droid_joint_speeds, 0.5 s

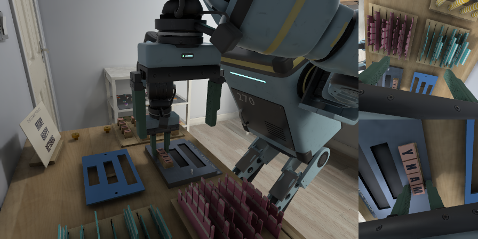R joints 135 10 -110 90 -76 73 -11, 502 -2 27, -1 -1 -100, 100 -6 -1, 31. L joints 142 37 -86 69 99 -111 121, 596 294 255, 0 1 -100, 100 -5 0, 110. Torso joints 332. Base. Camera 752 587 398, -44 -82 -38, -89 46 3

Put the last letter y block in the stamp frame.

[0.16, 0.42, 0.04, 0.49, 0.00, 0.07, 0.02, 0.69, 0.00, 0.00, 0.00, 0.00, 0.00, 0.00, 0.00, 0.00, 0.000, 0.000, 0.000, 0.000]
